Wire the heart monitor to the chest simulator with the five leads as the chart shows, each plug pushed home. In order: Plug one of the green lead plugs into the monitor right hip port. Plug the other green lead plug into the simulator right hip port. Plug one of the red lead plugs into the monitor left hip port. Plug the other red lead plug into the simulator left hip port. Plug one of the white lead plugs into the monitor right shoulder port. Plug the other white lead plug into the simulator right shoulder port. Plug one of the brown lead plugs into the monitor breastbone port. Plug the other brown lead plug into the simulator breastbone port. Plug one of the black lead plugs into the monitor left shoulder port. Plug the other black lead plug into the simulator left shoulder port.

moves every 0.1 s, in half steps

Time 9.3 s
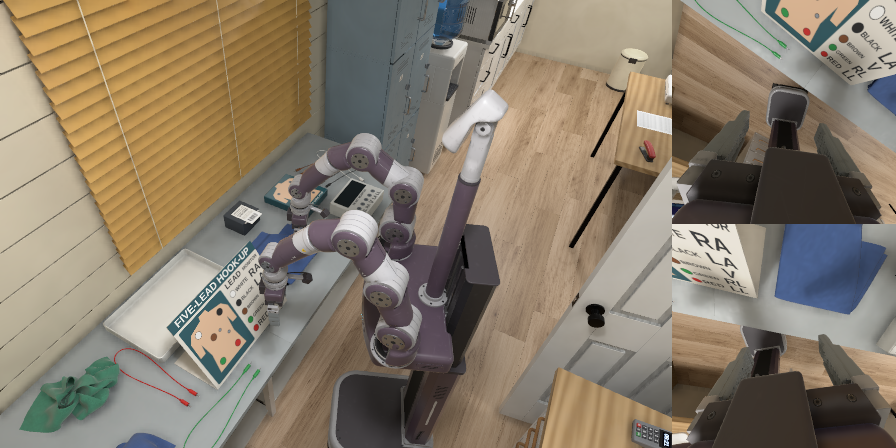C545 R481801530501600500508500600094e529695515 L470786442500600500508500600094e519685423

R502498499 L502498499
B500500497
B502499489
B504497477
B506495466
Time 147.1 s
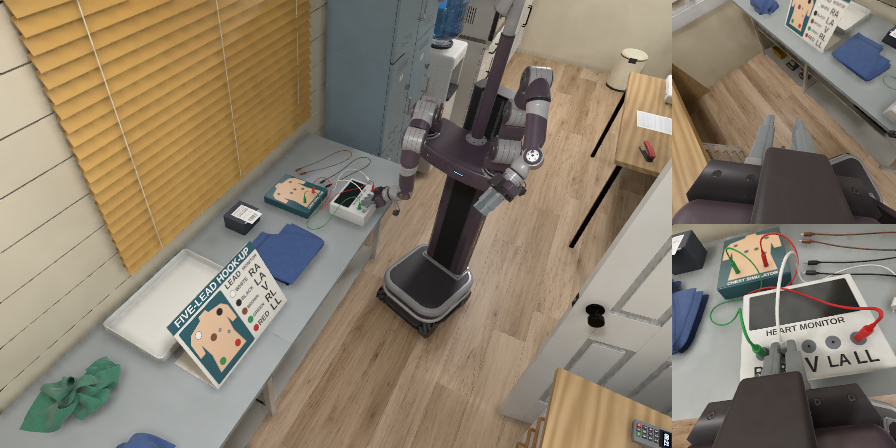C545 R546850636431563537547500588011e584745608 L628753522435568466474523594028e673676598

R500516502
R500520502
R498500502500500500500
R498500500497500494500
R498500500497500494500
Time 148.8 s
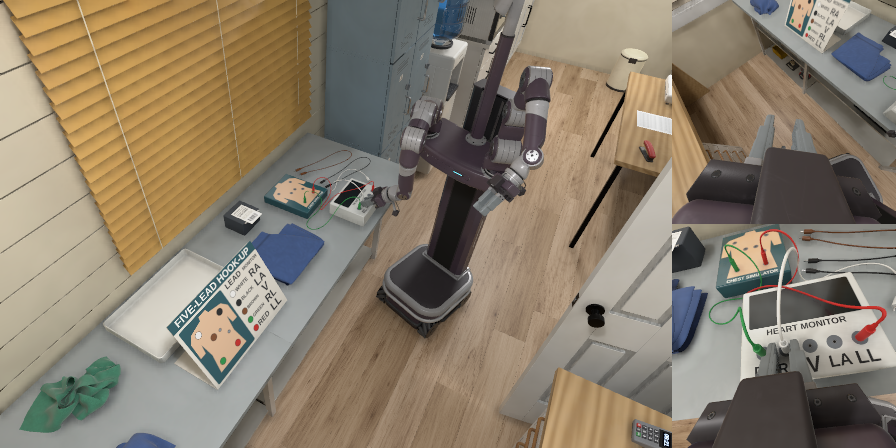C545 R546851635432564537547499588018e583745608 L628753522435568466474523594028e673676598

R504496501498500498500
R521482493495498491500
R538464484489494481500
R551448476482492472500
R559434475476492463519
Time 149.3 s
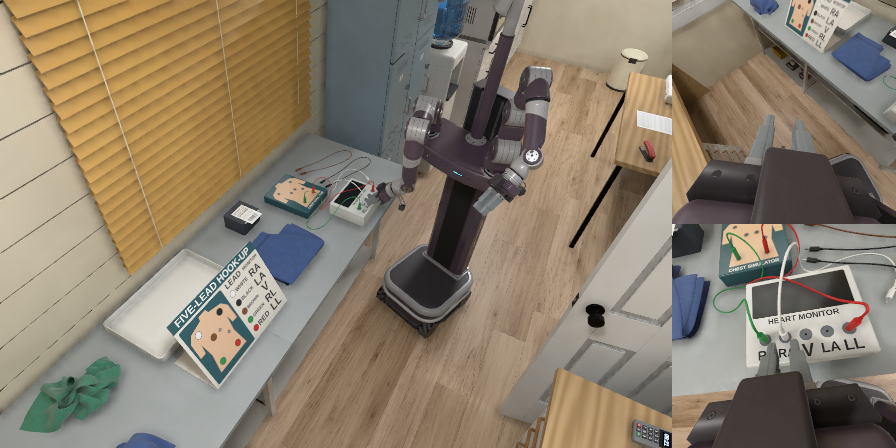C545 R553844632439574529544501590018e586732610 L628754522435568466474523594028e673676598

R554416482471496456500
R542404496467502452500
R525398519463508455500
R510400543464514461500
R500412569467522466500
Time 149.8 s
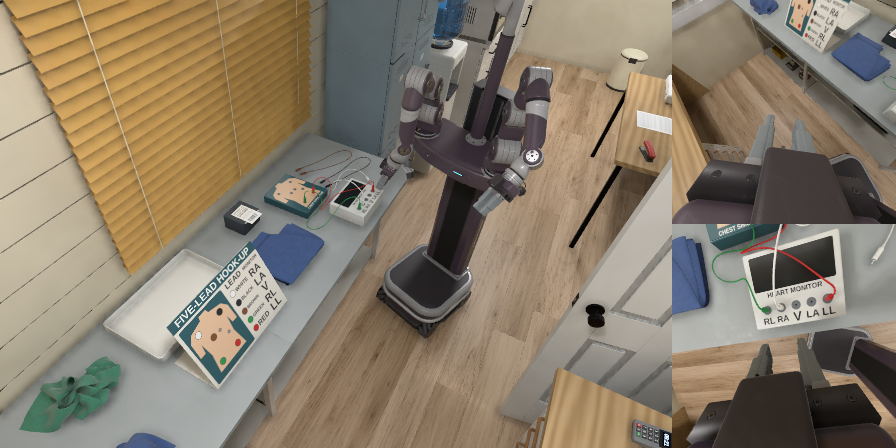C545 R562820632473596503548511587037e583695639 L628754522435568466474522594028e673676598

R495428588471530470500
R492450600476536473500
R489468607480540477500
R486490611487542478500
R482506612489542477500
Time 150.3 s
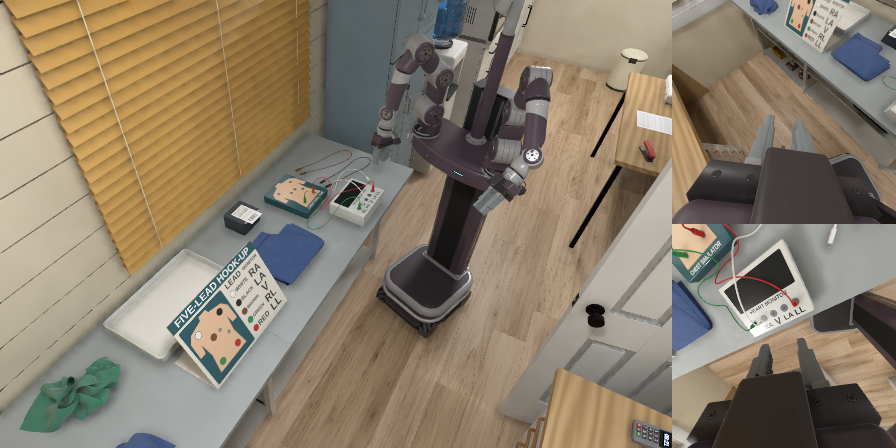C545 R560807658493599485576515563037e587685673 L628753522435568466474523594028e673676598

R478526612491540477500
R476542613490536475500
R475560607486530474500
R474576599482522476500
R475592589479514479500
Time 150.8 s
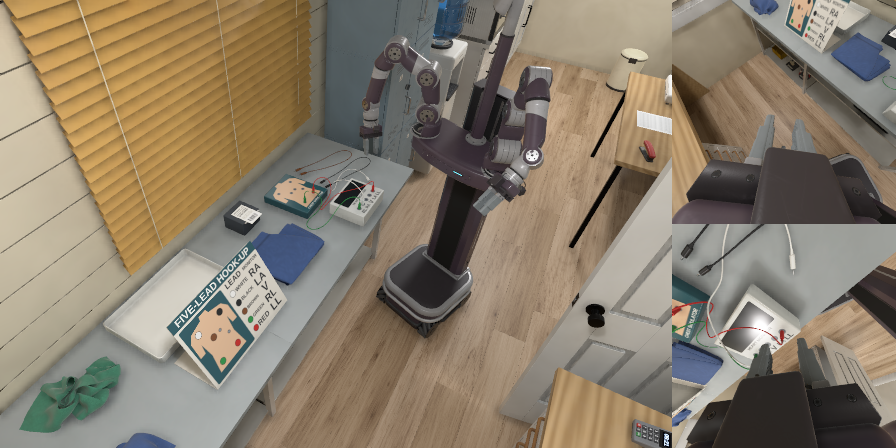C545 R554819685510595470593502537037e567698696 L628753522435568466474523594028e673676598

R475600576477506481500
R477608564476498485500
R481614551476492489500
R487610536479488493500
R493602523481486495500
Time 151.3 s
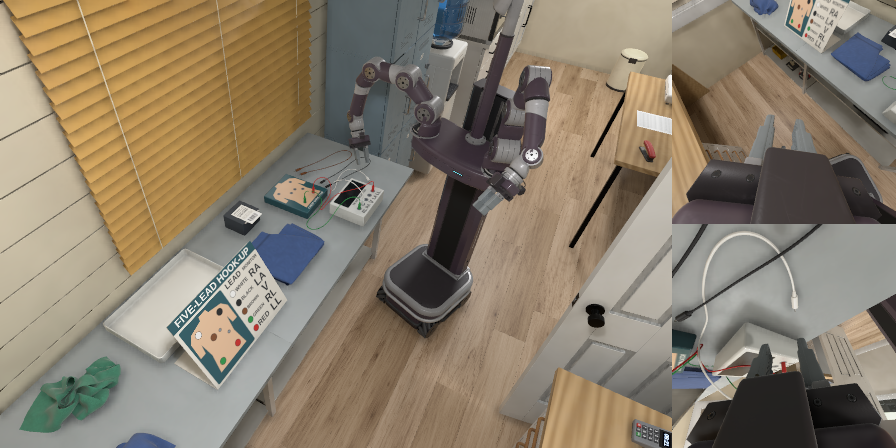C545 R548847700524583449592498540037e551733719 L627753523435568466474523594028e673676598

R497584510485486496500
R501568504490488497500
R502548500494492499500
R504532499496494501500
R502516500498496500500
